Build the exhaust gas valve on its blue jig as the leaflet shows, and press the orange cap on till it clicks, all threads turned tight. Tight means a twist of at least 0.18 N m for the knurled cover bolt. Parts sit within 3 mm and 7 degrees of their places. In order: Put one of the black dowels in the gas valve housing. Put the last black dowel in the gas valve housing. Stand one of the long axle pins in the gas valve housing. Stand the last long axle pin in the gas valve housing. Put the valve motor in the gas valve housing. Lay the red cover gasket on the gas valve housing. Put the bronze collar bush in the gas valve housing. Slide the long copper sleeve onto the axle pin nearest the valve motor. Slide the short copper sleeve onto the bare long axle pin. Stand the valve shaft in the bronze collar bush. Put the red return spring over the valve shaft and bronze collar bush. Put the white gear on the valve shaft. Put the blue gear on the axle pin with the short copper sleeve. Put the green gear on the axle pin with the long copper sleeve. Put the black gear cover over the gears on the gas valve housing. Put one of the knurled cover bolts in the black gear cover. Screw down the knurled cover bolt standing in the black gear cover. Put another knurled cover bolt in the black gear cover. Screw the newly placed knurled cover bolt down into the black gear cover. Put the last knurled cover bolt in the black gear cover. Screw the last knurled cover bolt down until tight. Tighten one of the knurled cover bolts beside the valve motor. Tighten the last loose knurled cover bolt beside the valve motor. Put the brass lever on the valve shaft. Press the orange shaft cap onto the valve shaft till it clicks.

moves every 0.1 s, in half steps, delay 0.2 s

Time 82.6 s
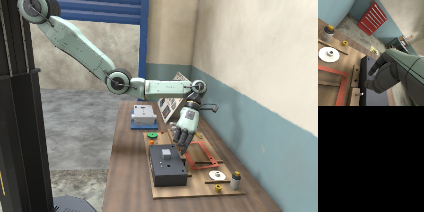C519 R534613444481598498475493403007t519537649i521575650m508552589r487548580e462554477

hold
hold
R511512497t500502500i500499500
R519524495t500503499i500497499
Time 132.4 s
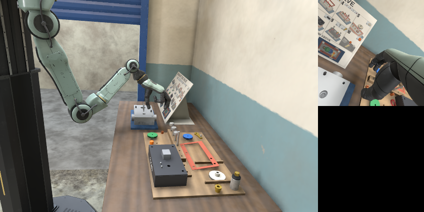C519 R507598532509600500600491501070t520514649i531603650m508602650r487548580e412597494

R567496393500508500500t500501500i500495500m500495500
R567494393500508500500t500501500i500495500m500495500
R567494393498510499500t500499500i500499500m500499500
R566494395498510499500t500504500i500497500m500497500r500500498
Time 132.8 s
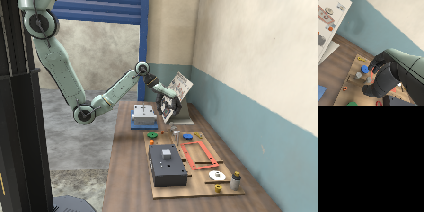C519 R521598508507600500600493495051t520521649i531592650m508592650r487548580e419595488

R566494395500508500500t500501500m500499500r500500501
R567494393499508502500t500502500m500499500r500500501
R567494393499508502500
R566494395500508500500
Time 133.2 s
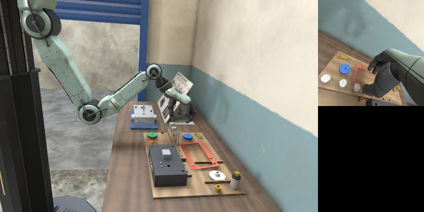C519 R535596485506600500599494488047t520523649i531589650m508589650r487548579e430591481

R566496395498510499500
R567496396498510499500
R568496394498508499500
R568498394500508500500
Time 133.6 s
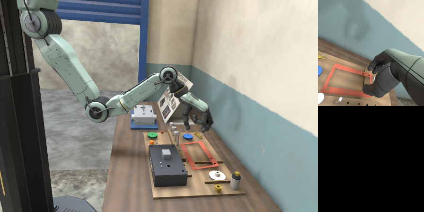C519 R550595461505600499598495482046t520524649i531588650m508589650r487548580e442585472

R566502395501510498500
R565506396499508497500
R559512407498508499500
R553516417498508499500
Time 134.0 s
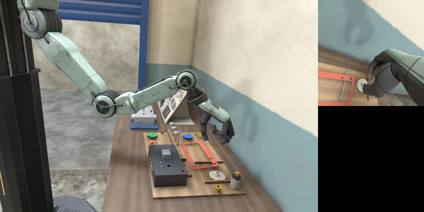C519 R564596437504600500597497476046t520524649i531588650m508589650r487548580e453574461

R549524429499506497500
R541532443499504497500
R533538452498504499500
R527542464
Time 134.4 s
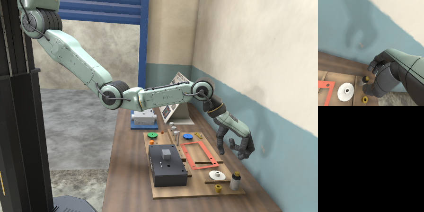C519 R575600419503600500596497471046t520524649i531588650m508589650r487548580e462561452

R516544479497502496500
R508536493
R503520502
hold
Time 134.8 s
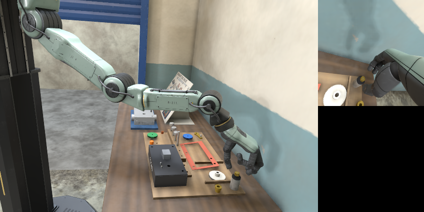C519 R579609411503600500595497469046t520524649i531588650m508589650r487548580e467552447

R501502503500500500500
hold
hold
R502514513
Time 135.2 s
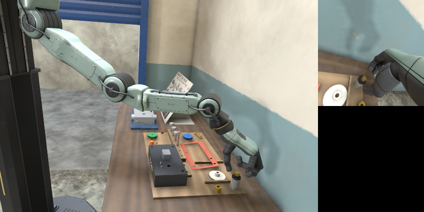C519 R580611412503600499595497469046t520524649i531588650m508589650r487548580e467552447

R503528523
R502538517
R502540505
R500532500
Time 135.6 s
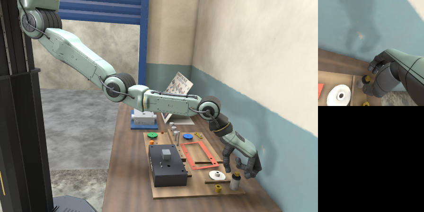C519 R580615414503600499595497469046t520524649i531588650m508589650r487548580e467552448

R500520500
R500508500
hold
hold
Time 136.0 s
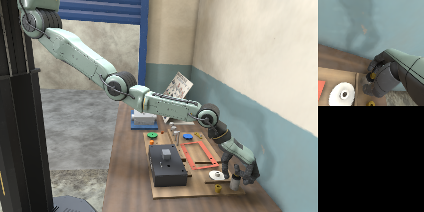C519 R580621414503600499595497469046t520524649i531588650m508589650r487548580e468550448

Rt500501500i500498500m500498500
Rt500504500i500495500m500495500
R500500500
Rt500504500i500495500m500495500
Rt499504500i500495500m500495500
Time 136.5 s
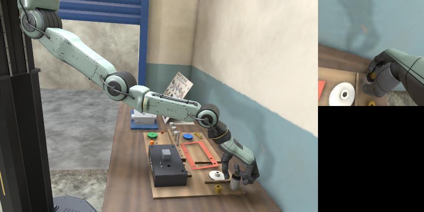C519 R580621414503600499595497469042t520525649i531586650m508587650r487548580e468550448

Rt499504500i500495500m500495500
Rt500504500i500495500m500495500
Rt500505500i500495500m500495500
Rt500505500i500495500m500495500
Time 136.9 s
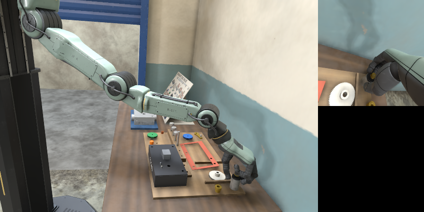C519 R580621415503600499595497469031t519530649i531580650m508580650r487548580e468550448

Rt500499500i500498500m500501500
Rt501507498i500497499m500497498r500500499
Rt501515496i499495498m500494497r500500496
R500498500t502517496i499494498m500492497
R499482502t501513497i499495498m500494498r500500496
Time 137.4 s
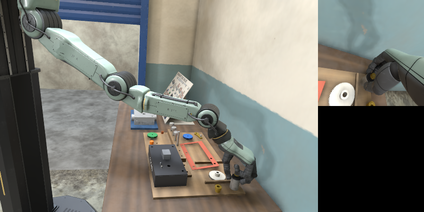C519 R580621415503600499595497469026t519532649i531576650m508578650r487548580e468550448

R499464506t501512497r500500497
R494456524t501513497i499494498r500500497
R485458544500498500500t501514496i499493498m499493497r500501497
R480460553t501516496i499492498m499491497r500501497
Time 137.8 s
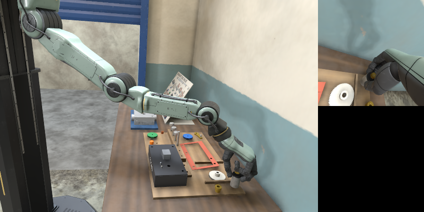C519 R580617415504600499595496469024t520534649i531576650m508577650r487548575e467553449

R475462566499496502500t501517495r500501497
R471464580r500501497
R466466593500496500500r500501497
R460466604502494501500
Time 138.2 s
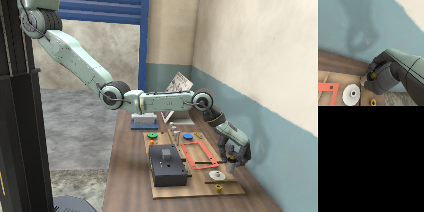C519 R576609426504600499596496471023t520534648i531575650m507577650r486550571e462563455

R454466612501492503500r500501499
R452464611501494503500
R449464611501494503500
R449464611501494503500
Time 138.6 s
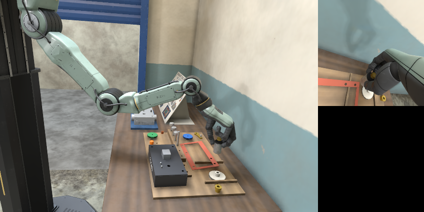C519 R568601448505600499597495475023t520534648i531576650m507577650r486551568e455573466

R449466609501494503500
R446466609501494503500
R446466609501494503500
R444464608501494503500
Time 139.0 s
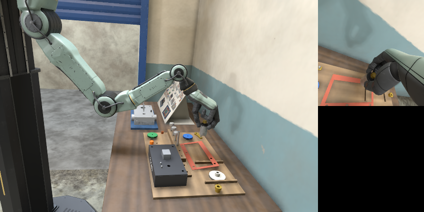C519 R557593472504600499598496479023t520534648i531576650m507577650r486551568e449579476

R442466608501494503500
R442466605501494503500
R439466606499494502500
R438468607500494500500
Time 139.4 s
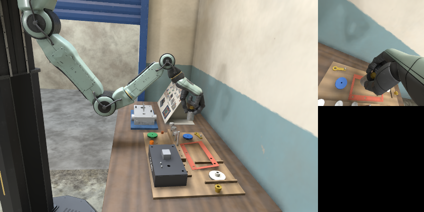C519 R544586496504600499598496482023t520534648i531576650m507577650r486551568e444582487

R436472606502494501500
R434474605501494503500
R433476604501494503500
R431478603501494503500
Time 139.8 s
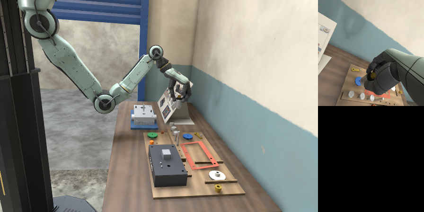C519 R531579519505600500599495487023t520534648i531576650m507577650r486551568e440584498

R430484605499494502500
R428490604499494502500
R426496603502494501500
R426502600502494501500
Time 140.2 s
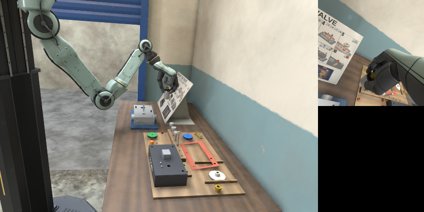C519 R516575542504600500599496491023t520534648i531576650m507577650r486551568e435583510

R425514598499494502500
R426526596499494502500t500516496i498491498
R430544589502494501500
R437566580502496501500
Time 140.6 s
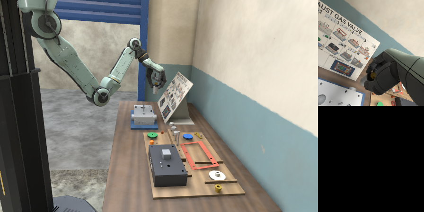C519 R500576564504600500600496495023t520534648i531576650m507577650r486551568e426583520

R449584563502496501500
R465592542
R480588523
R492568507
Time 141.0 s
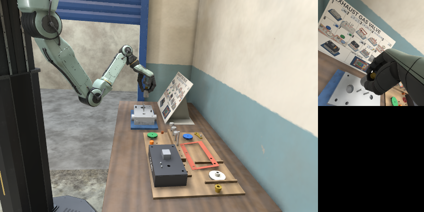C519 R486590582504600500600496498023t519534649i531575650m507577650r486551568e415587522

R498542499
R501518498
hold
hold
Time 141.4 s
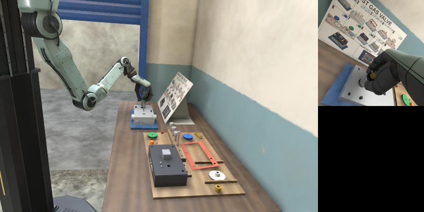C519 R483605585504600500600496499023t519534649i530575650m507577650r486551568e410590518

R500504500
R499510502
R499512502
R500510500
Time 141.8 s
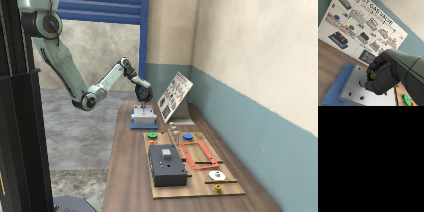C519 R483606585504600500600496499023t519534649i530575650m507577650r486551568e410591517

hold
hold
hold
R498512499
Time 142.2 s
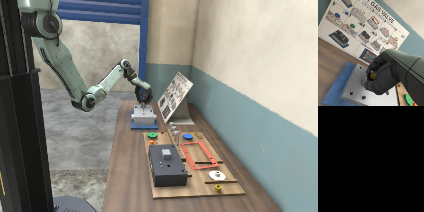C519 R483608585504600500600496499023t519534649i530575650m507577650r486551568e409591516

R500524500
R500524500
R500514500
R498506499
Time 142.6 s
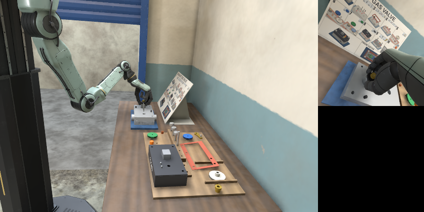C519 R483612585504600500600496499023t519534649i530575650m507577650r486551568e409592515

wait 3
R500500500t500508498i499496499m500496499
Rt500499500i500499500m500499500
Ri500501500m500501500
hold
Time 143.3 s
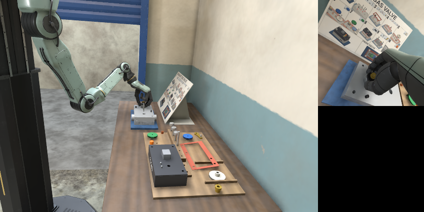C519 R483613585504600501600496499023t519534649i530575650m507577650r486551568e408592515

Rt500500499i500501500m500501500
Ri500501500m500501500
Rt500496500i500505500m500505500r500500501
R501496498t500493501i500509500m500507500r500498505
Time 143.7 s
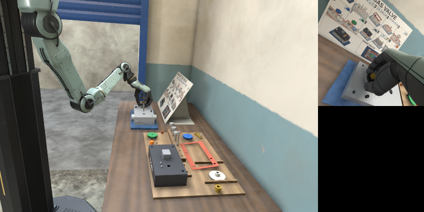C519 R483613585504600501600496499027t519531648i531577650m507578650r486551568e408592515

R501480498t500494501r500499506
R500464500t501499500m501503500r500499507
R500458500r500499506
R500460500r500499505
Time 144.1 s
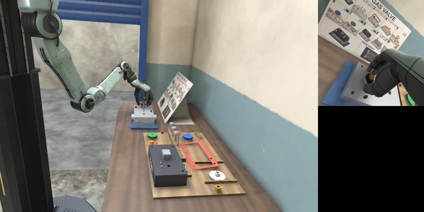C519 R483610585504600501600496499041t519525649i531585650m507585650r486550573e409592515

R500476500r500499503
hold
Rr500500501
hold
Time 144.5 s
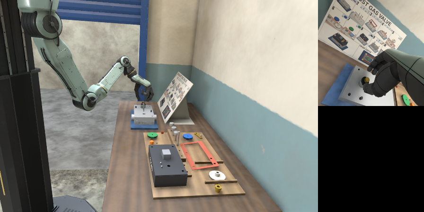C519 R483604585504600501600496499040t520527649i531586650m508586650r487548579e410590518

R500498500
Rt499496501i499506501m499495497
Rt499484502i496519502m498480484
Rt500471501i495530500m499469462
Rt501468498i493527498m500475452
Rt501477497i493518497m501489464
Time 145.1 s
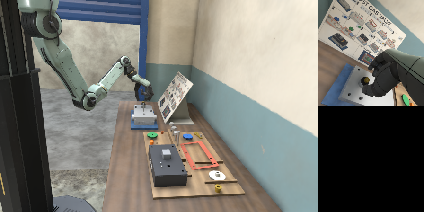C519 R483604585504600501600496499050t519516650i528600652m507570638r487549580e410590518

Ri495509497m501499481
Rm501500491
hold
R502498497t500501500i499498500m500500498
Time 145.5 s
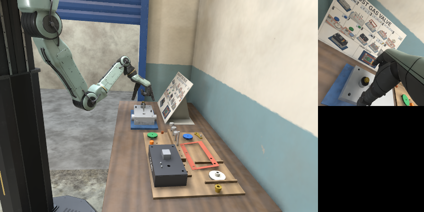C519 R483604585504600501600496499081t520488648i520622649m508553593r487549580e410590518

R512490482t499504501i499494500
R528482463500498500500t500508501i500492500
R547484437501496498500t500510501i500494499
R561490415t500511500
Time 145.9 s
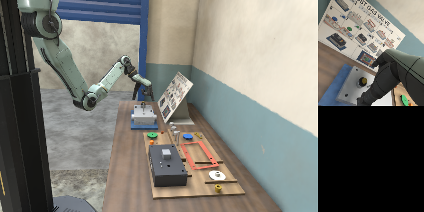C519 R485602582504600501600496499074t519490648i519614651m508552590r487549580e411590517

R568496403499496497500t500510500i500495499
R571496402500496496500t500510500i500493500
R571498402500496496500t500509498i500490495
R571496402502496497500t500510493i500490490
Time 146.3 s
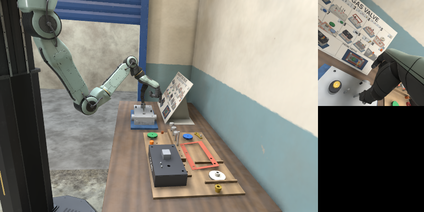C519 R499600564505600501600495502057t520504649i520607650m508553590r487549580e415592509

R572498400502496497500t501510486i501491485
R572498400500496496500t502510482i502492485
R571498402t502508487i502491491
R570498404500496496500t501508494i502491497
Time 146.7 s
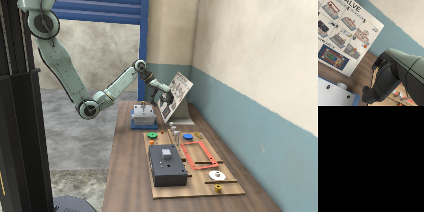C519 R514600542507600503600493506035t521518638i521592636m508553590r487549580e419594499

R571498402500496496500t500509499i501495500
R571498402500496496500t500508500i501495500
R571500402t500497500i500498499m500500499r500500499
R571504402502498497500t500497500i500499500m500500499r500499500
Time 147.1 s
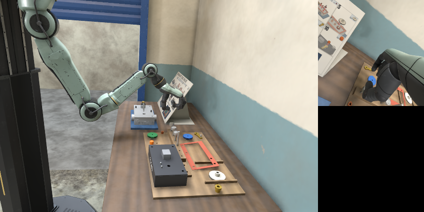C519 R530599520509600503599491509020t522529629i523583631m508553590r487549580e425593491

R571506402500496496500t500501500i500499500m500500501r500499500
R571512402500496496500m500500501r500500501
R570518404500496496500t500502499
R569524406500496496500t501504498i501495498m500500498r500501498
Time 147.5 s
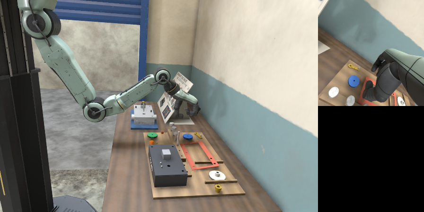C519 R546600499511599504599489512018t522530629i523581630m508552590r487548580e434589483

R568536407502496497500t500501500i500499500m500500499r500500499
R563548412502498497500t500501500i500499500
R552562428500498496500i500502501m500500501r500500501
R538570448i500502500
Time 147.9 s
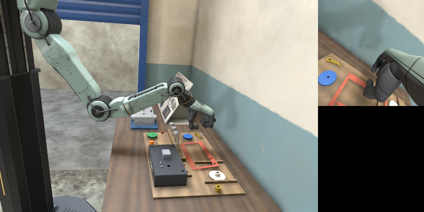C519 R561607478512599506598487515014t522532628i523578630m508552589r487548579e443584474

R523562471
R508548490499500497500
R502526501
R499510502
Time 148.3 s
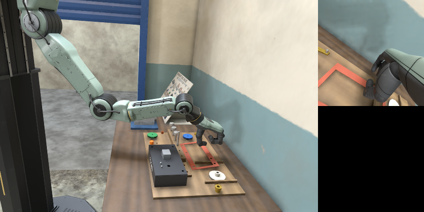C519 R568620467513599506598486516015t522533628i523580630m508552589r486549580e448580468

hold
hold
R497516501
R495532502
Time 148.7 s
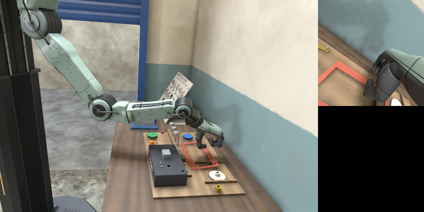C519 R568623468514599506598485516015t522533628i523580630m508552589r486549580e447580468

R497540501
R500536500
R500526500
R500516500
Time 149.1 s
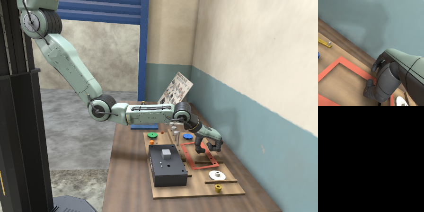C519 R568629468514599506598485516015t522533628i523580630m508552589r486549580e446581468

R500508500
hold
hold
Rt500503500i500497500
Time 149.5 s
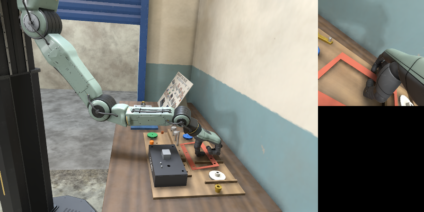C519 R568633468514599506598485516015t522533628i523580630m508552589r486549580e446581468

Rt500505500i500496500
Ri500496500
Ri500496500
Ri501496500
Rt500498500i500499500
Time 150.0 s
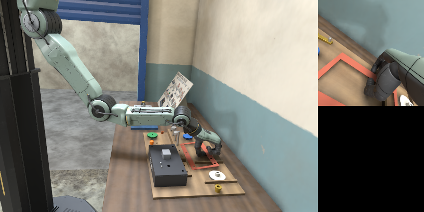C519 R568632468514599506598485516009t522537628i523577630m508552589r486549580e446581468

Rt500501498i500497498m500500498r500500498
Rt501505497i501495497m500500496r500500496
R500494500t501507497i501494497
R500482500t501508498i501493498m500500496r500500497
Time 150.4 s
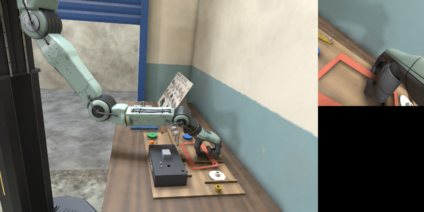C519 R568632468514599506598485516008t522537628i524574630m508553588r486549578e446581468

R500480500m500500496r500500497
Rt500503499i500496499m500500496r500500497
Rt500501499i500498499m500500496r500501497
Rt500501499m500500499
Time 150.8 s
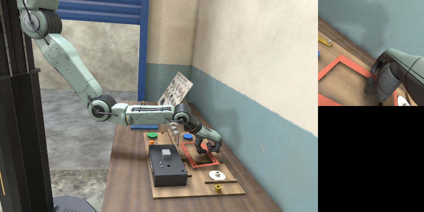C519 R568630468514599506598485516005t522539628i524573630m508553583r487549574e446581468

R500498500
R498496499m500500502r500500501
R498488499e498490499
R500478500e500478500
